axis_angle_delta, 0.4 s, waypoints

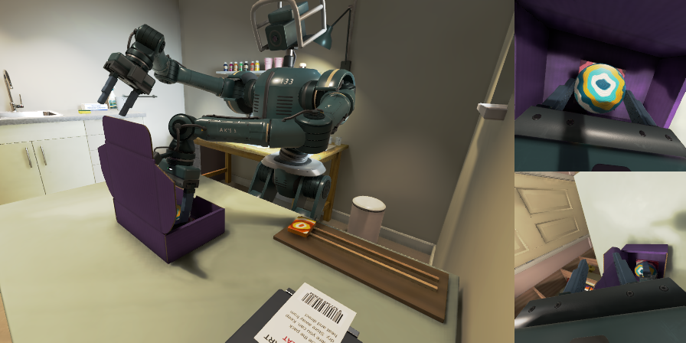R 609 -148 285, 57 2 -82, -82 -2 -57, 46. L 580 52 45, 24 0 -97, 2 -100 1, 88. Base. Camera 864 557 342, -73 -60 -32, -65 76 4

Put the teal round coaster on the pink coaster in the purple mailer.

right position: 0.0 0.0 0.0
left position: 0.0 -0.1 -1.9; rotation: 0.86 -0.50 -0.03 0.3; gripper: 10.0
base: 0.0 0.0 0.0
